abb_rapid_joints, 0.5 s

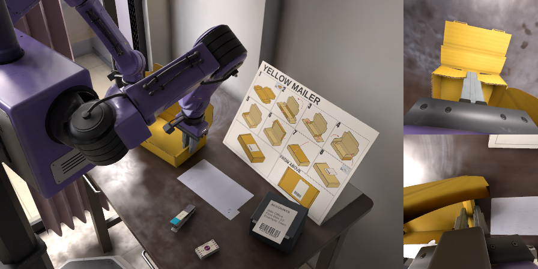R joints 109 15 31 99 -57 -36 69, 458 -111 38, 0 10 -99, 1 -99 -10, 17. L joints 114 7 25 100 -50 -34 -22, 457 128 43, 0 -1 -100, 100 0 0, 0. Torso joints 774. Base. Camera -250 -766 957, 56 48 -67, 65 -76 0
T_ROB_R: MoveAbsJ [108.9,15.2,31.3,99.2,-57.2,-36.1,69.2], vmax, fine, tool0;
T_ROB_R: g_MoveTo 16.7;
T_ROB_L: MoveAbsJ [114.0,7.4,24.6,100.0,-50.0,-34.2,-21.9], vmax, fine, tool0;
T_ROB_L: g_MoveTo 0.0;
Set_torso [774.3];
Set_base [0.0,0.0,0.0];

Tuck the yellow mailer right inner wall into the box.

T_ROB_R: MoveAbsJ [105.5,23.4,34.4,99.3,-57.8,-33.9,61.3], vmax, fine, tool0;
T_ROB_R: g_MoveTo 0.2;
T_ROB_L: MoveAbsJ [112.6,7.2,24.3,98.8,-50.1,-34.2,-22.2], vmax, fine, tool0;
T_ROB_L: g_MoveTo 5.0;
